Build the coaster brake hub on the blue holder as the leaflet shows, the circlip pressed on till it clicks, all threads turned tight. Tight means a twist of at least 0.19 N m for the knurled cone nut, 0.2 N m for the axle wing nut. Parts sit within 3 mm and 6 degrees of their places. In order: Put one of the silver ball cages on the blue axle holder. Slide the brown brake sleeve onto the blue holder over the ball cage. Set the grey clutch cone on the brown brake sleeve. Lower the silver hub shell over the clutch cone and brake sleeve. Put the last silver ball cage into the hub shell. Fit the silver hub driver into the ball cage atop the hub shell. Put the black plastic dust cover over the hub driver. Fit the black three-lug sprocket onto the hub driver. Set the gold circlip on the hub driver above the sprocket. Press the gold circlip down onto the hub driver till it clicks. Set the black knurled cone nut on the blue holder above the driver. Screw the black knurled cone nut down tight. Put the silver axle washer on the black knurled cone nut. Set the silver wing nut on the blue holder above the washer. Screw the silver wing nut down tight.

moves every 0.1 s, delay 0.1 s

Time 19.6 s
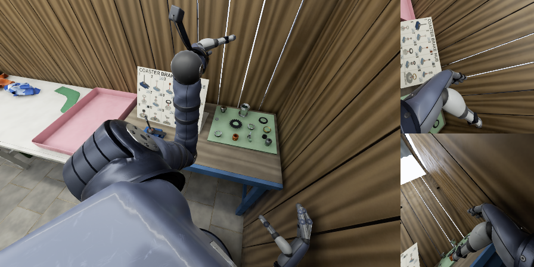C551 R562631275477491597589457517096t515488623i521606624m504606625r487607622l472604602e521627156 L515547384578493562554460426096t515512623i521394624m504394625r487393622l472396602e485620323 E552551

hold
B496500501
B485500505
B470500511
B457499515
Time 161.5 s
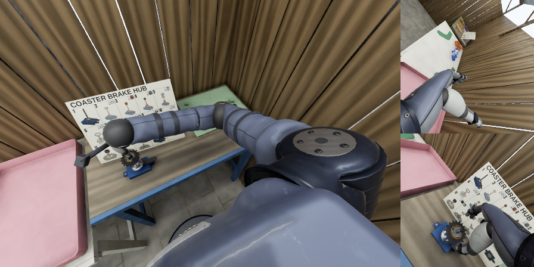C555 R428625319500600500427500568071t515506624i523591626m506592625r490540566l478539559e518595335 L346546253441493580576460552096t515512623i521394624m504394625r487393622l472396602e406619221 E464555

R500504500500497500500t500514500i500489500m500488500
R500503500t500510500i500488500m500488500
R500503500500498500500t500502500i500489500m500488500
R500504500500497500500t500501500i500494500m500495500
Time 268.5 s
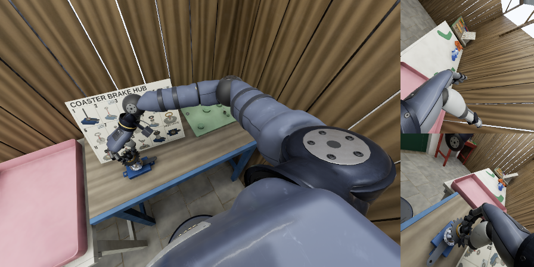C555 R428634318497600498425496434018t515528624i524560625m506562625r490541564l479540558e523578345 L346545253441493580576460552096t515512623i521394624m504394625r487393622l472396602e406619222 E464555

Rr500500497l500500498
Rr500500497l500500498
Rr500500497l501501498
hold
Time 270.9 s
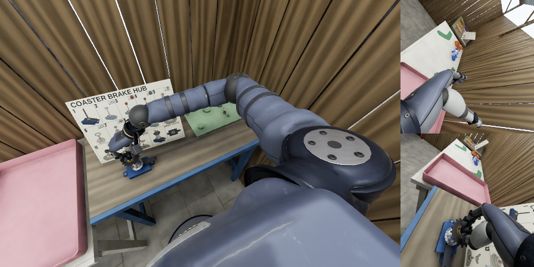C555 R428635318497600499402496480017t512529624i524558625m507563625r490543556l478542551e529576347 L346546253441493580576460552096t515512623i521394624m504394625r487393622l472396602e406619222 E464555

R500500505501514500500
R500500504501514500500e500503499
R500500505500509500500
Rt512529488i497486494m498486494
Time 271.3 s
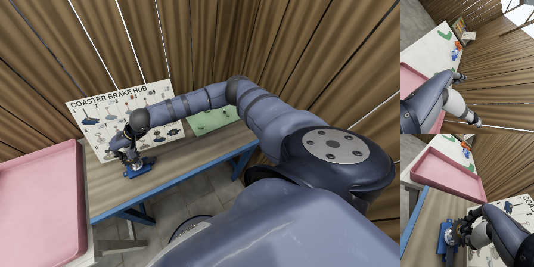C555 R428635319496600500400496498017t511529624i524559625m507562625r490543556l478542551e529578346 L346546253441493580576460552096t515512623i521394624m504394625r487393622l472396602e406619222 E464555

hold
hold
R500500504501507500500
R500500504501513500500
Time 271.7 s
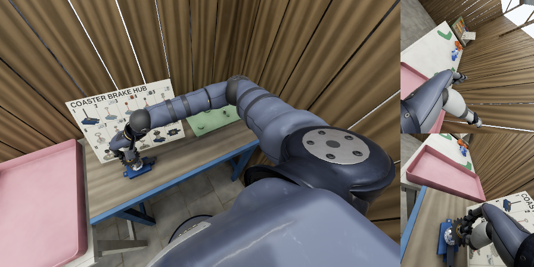C555 R428635319496600499400496501016t512530623i525559625m506563625r490543556l478542551e529578346 L346546253441493580576460552096t515512623i521394624m504394625r487393622l472396602e406619222 E464555

R500500504501515499500
R500500504500514499500t513529488i495484493
R500500503500509500500
R500500504501504500500
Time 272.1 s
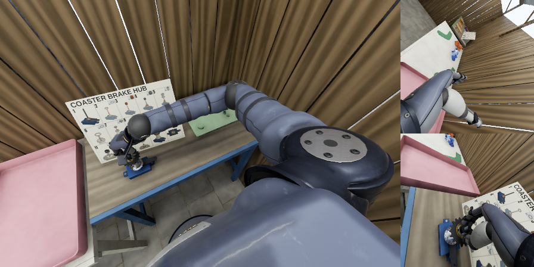C555 R428634319496600500402496520016t515530624i524560625m506562625r490543556l478542551e529581345 L346546253441493580576460552096t515512623i521394624m504394625r487393622l472396602e406619222 E464555

Rt506528489
hold
R501500504501502499500t503528488m500488494
R501500504501507499500
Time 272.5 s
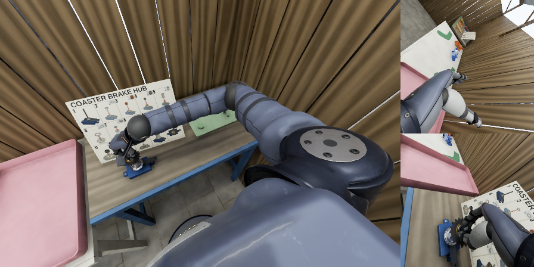C555 R428634319496600500402496521017t520529624i523560625m506561625r490543556l478542551e529582345 L346546253441493580576460552096t515512623i521394624m504394625r487393622l472396602e406619222 E464555

R502500504500512500500t501528489
R502501504500514500500
R503500505501514499500t496525491m499487494
R503500505501509499500
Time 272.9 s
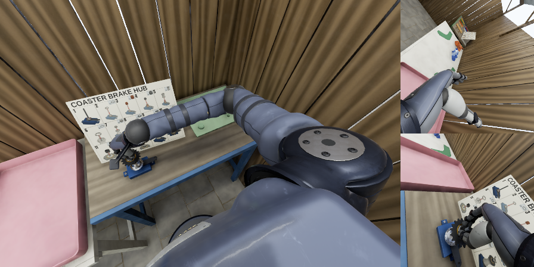C555 R428634319496600501407496536014t522532623i522559625m507562625r490543556l478542551e528585343 L346546253441493580576460552096t515512623i521394624m504394625r487393622l472396602e407619222 E464555

Rt496525490i499485494
hold
hold
R502501504501492499500t498513496i498493498m500492497
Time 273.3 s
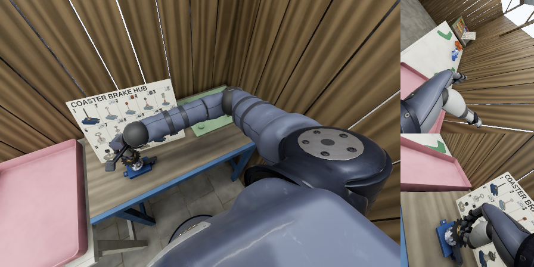C555 R428634319496600501409496541014t521532623i525558625m506563625r490543556l478542551e526586343 L346546253441493580576460552096t515512623i521394624m504394625r487393622l472396602e407619222 E464555

R501501502501483499500t499500500i499500500m500499500e506489507
R501501502500487500500t500498500i499502500m500501500
Rt499497500i499503500m500503500
Rt498497500i499503500m500504500
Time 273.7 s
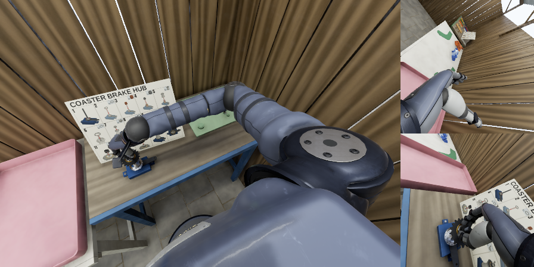C555 R427634318496600501403496526018t522529624i524561625m506564625r490543556l478542551e527582344 L346545253441493580576460552096t515512623i521394624m504394625r487393622l472396602e406618222 E464555

R501500501500498499500t497494500i500509500m500507500r500499502l500499501
R501500500500489499500t495493501i500510500r500498506l501497503
R501501500500478500500t495496501i500507500r500499504l501498505e504484506
R501501500500471500500i500502500r500499503e502475509
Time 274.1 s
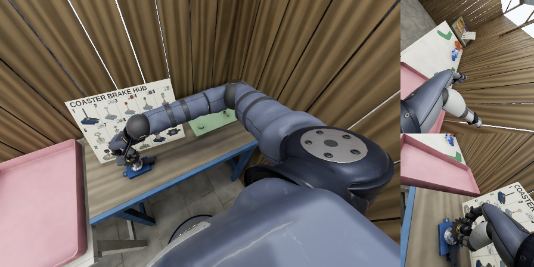C555 R428634318497600500401497514033t518523624i524570625m506570625r490541559l478540553e528581345 L346545253441493580576460552096t515512623i521394624m504394625r487393622l472396602e406619222 E464555

R501500500500468500500t498501500r500499505l500500502
R500499500500467500500l500500503
R499499501500469500500r500500504
R499499500499473500500t499504500i500497500m500497500l500500503
